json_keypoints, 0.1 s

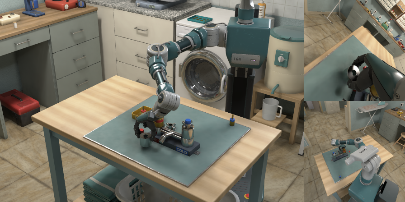R 609 -354 57, -1 0 -100, -30 -95 0, 45, tips 15 17 124, 24 76 125, 7 76 125, -10 41 58, -22 41 52. Base. Camera 2014 59 1001, -85 -23 -47, -26 97 -1
{"arm": {"points": [609.8, -354.1, 176.6, 618.9, -323.2, 56.5, 599.2, -384.8, 56.6], "thumb": [14.6, 16.5, 124.2], "index": [24.0, 76.1, 125.2], "middle": [6.6, 76.4, 125.0], "ring": [-10.1, 40.6, 57.6], "little": [-21.5, 40.6, 52.3]}, "base": [0.0, 0.0, 0.000]}

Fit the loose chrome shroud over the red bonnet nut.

{"arm": {"points": [610.0, -353.6, 219.6, 613.9, -328.9, 99.6, 604.2, -378.1, 99.6], "thumb": [15.2, 29.3, 122.1], "index": [23.4, 69.3, 124.2], "middle": [6.5, 71.1, 123.8], "ring": [-10.4, 41.0, 57.4], "little": [-21.2, 40.8, 51.7]}}
